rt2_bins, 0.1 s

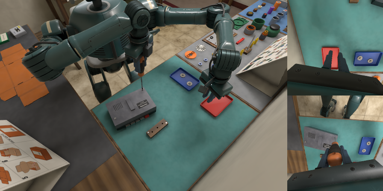R 325 67 217, -1 -2 -100, -55 84 -1, 32. L 511 282 112, 0 0 -100, -100 -8 0, 18. Base. Camera 756 -77 676, -53 18 -83, 39 92 -5

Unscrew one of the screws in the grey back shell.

0 129 127 129 128 128 102 254 128 128 128 128 128 128 213 128 128 128
